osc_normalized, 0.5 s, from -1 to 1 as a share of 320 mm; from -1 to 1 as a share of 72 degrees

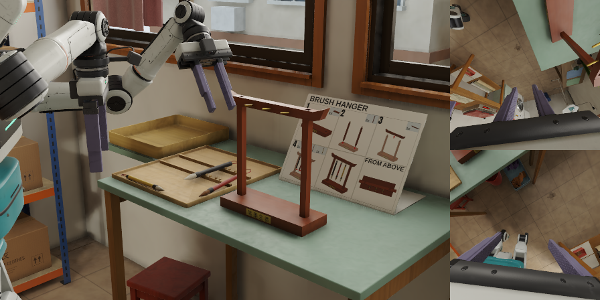R 348 -129 307, 1 0 -100, 0 -100 0, 128. L 618 49 361, 24 -60 -76, 93 37 0, 40. Base. Camera 485 -1297 679, 10 95 -30, 99 -11 -1

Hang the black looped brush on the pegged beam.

[0.001, 0.003, -0.002, 0.000, 0.000, 0.000, -1.00, 0.000, 0.004, 0.002, 0.000, 0.000, 0.000, 0.37, 0.007, 0.000, 0.003]
